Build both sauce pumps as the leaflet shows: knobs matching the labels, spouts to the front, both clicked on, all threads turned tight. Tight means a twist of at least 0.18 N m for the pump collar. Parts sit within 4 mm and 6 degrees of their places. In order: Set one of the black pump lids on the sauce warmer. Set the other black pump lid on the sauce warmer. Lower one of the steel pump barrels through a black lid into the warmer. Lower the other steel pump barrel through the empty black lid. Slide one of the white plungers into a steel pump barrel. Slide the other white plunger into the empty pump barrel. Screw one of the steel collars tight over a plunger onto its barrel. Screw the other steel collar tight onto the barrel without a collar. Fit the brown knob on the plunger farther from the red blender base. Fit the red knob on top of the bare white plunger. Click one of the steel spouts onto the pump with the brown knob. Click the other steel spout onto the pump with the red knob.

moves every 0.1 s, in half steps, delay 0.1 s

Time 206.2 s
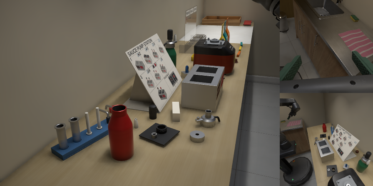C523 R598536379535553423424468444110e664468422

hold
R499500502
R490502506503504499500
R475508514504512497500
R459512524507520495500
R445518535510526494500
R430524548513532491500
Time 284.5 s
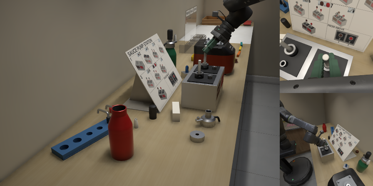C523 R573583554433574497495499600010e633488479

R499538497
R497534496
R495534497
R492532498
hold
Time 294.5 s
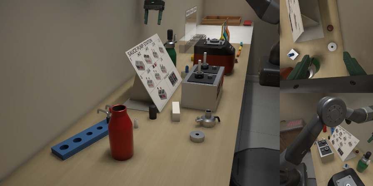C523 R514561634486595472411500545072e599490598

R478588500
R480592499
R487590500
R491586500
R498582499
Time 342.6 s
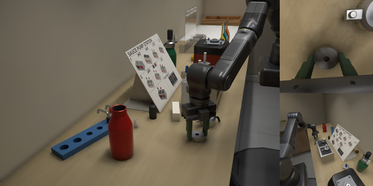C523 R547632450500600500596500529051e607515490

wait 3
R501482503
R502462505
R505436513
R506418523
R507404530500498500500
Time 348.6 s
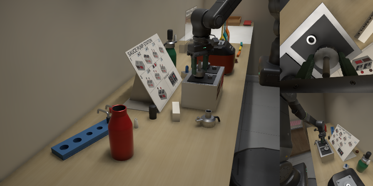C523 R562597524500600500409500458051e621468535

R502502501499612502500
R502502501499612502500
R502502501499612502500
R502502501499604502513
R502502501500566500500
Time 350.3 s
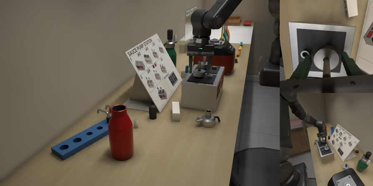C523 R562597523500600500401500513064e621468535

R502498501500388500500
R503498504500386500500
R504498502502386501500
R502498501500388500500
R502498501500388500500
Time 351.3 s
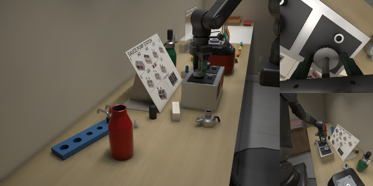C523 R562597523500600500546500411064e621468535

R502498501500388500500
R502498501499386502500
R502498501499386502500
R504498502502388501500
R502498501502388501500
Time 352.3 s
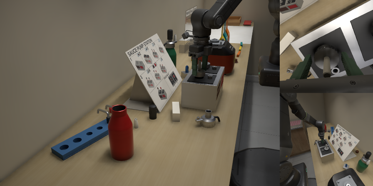C523 R562597523500600500555500584064e621468535

R501498503500386500500
R502498501500394500500
R502498501500434500500
R502498501499476502500
hold
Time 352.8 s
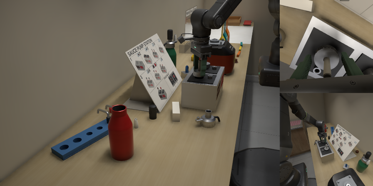C523 R562597523500600500478500597064e621468535

R504498502500500500460
R502498501500500500460
R502498501500500500460
hold
R502498501500500500460
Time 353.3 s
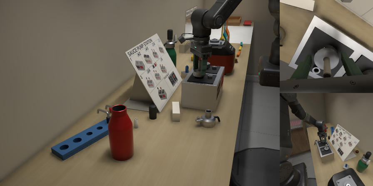C523 R562597523500600500476500597053e621468535

R502498501500500500490
R502498501500500500490
R502498501500500500490
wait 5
R502498501500546500500
R502500501500594500500
R502500501500612500500
R502500501500612500500
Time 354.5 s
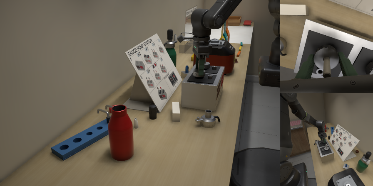C523 R562597523500600500509500600051e621468535

R502500501499614502500
R502500501499614502500
R502500501500612500500
R502500501497612501500
R502500501499614502500
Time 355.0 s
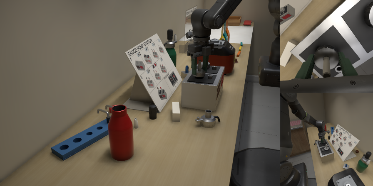C523 R562597524500600501590500543051e621468535

R502500501499614502500
R502500501499614502500
R502500501499614502500
R502500501499614502500
R500500500499612502500
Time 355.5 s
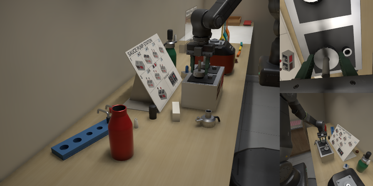C523 R562597523500600500576500435051e621468535

R500500500500612500500
R500500500500614500500
R500500500499614502500
R502500501499614502500
R502500501500612500500
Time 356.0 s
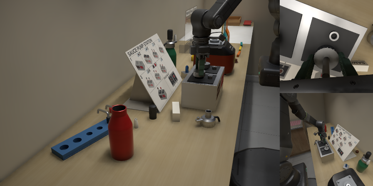C523 R562597523500600500483500402051e621468535

R502500501500612500500
R502500501500614500500
R502500501500614500500
R502500501500614500500
R502500501500614500500
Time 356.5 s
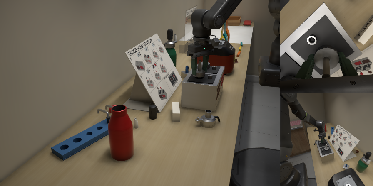C523 R562597523500600500406500465051e621468535

R502500501500612500500
R502500501500612500500
R502500501500614500500
R502500501500606500513
R502500501500568500500
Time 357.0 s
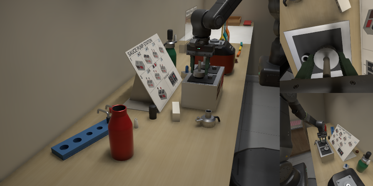C523 R562598523500600500416500555051e621468535

hold
hold
hold
hold
hold
hold
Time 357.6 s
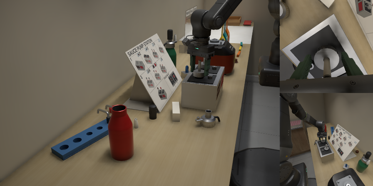C523 R562598523500600500436500577064e620468535

R503498504
hold
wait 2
R502498501499454502500
R502498501499408502500
R504498502500388500500
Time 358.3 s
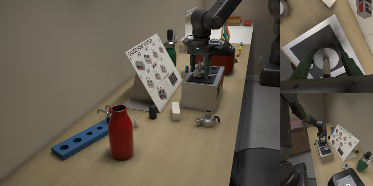C523 R562598524500600500427500569064e621468535

R504498502500388500500
R502498501500388500500
R502498501500386500500
R502500501500386500500
R502500501500386500500
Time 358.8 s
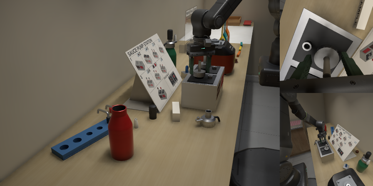C523 R562598524500600500404500472064e621468535

R502498501500388500500
R502498501500388500500
R502498501500386500500
R502498501502386501500
R502498501502388501500
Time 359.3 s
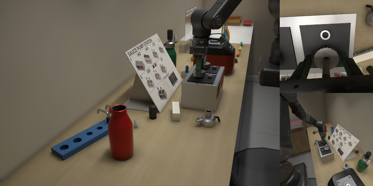C523 R562598523500600500475500403064e621468535

R504500502500388500500
R504500502500386500500
R501498503500386500500
R502498501500386500500
R502498501500388500500
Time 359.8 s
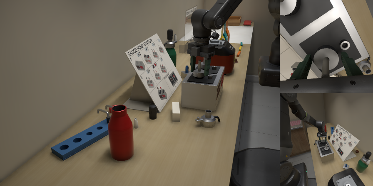C523 R562598524500600500578500438064e621468535

R502498501500388500500
R502498501500386500500
R502500501500386500500
R502500501500388500500
R502498501500388500500
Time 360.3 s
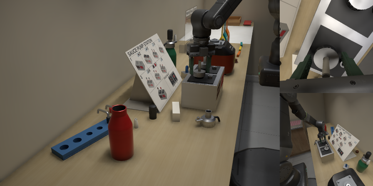C523 R562598523500600500593500536064e620468535

R504498502499386502500
R502498501499386502500
R501498503500386500500
R501498503500388500500
R502498501500396500500
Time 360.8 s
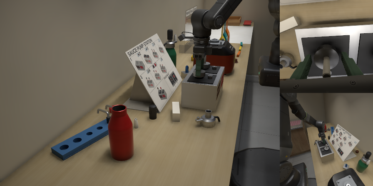C523 R562598524500600500516500599064e621468535

R504498502500432500500
hold
hold
R502498501499500502460
R502498501499500502460
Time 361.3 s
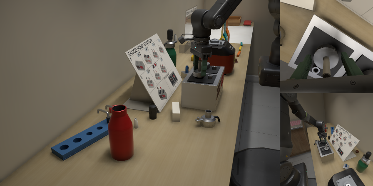C523 R562598524500600500476500597064e621468535

R502498501500500500460
hold
R502500501500500500460
R502500501500500500490
R502500501500500500490
R502500501500500500490
hold
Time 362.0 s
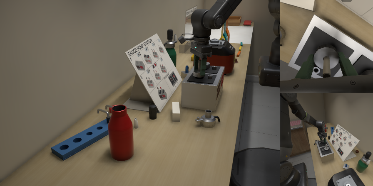C523 R562597524500600500476500597051e621468535

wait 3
R502500501500546500500
R502500501500594500500
R502500501500612500500
R502500501500612500500
R502500501500614500500
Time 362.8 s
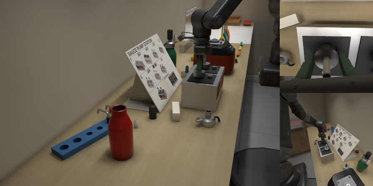C523 R562598523500600500548500588051e621468535

R502500501500614500500
R501500503500614500500
R503500504500614500500
R503500504500614500500
R504500502500612500500
